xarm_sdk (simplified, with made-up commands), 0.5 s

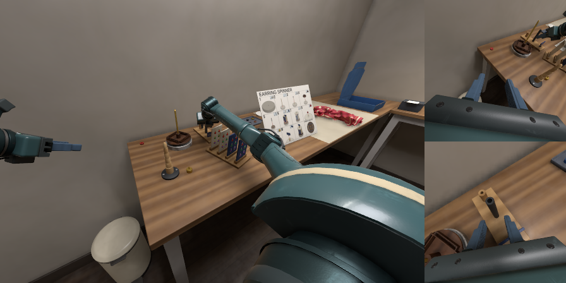R 644 -575 938, 53 -39 -75, -59 -81 1, 39. L 669 -24 1041, 40 -72 -57, -87 -49 0, 45. Base. Head -45 31. Camera 93 -64 1282, 61 -61 -51, -71 -70 0
right.set_servo_cartesian([643.9, -575.4, 938.4, 179.4, -41.3, -35.5])
right.set_gripper_position(301)
left.set_servo_cartesian([669.4, -23.9, 1040.8, 179.8, -55.2, -60.4])
left.set_gripper_position(347)
base.move(0.0, 0.0, 0.0)
head.move(-45.2, 30.7)

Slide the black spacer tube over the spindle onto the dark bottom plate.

right.set_servo_cartesian([671.1, -595.3, 924.6, 179.3, -41.4, -35.4])
left.set_servo_cartesian([669.5, -23.8, 1040.5, 179.8, -55.2, -60.4])
base.move(0.0, -0.3, 0.0)
head.move(-45.1, 30.7)
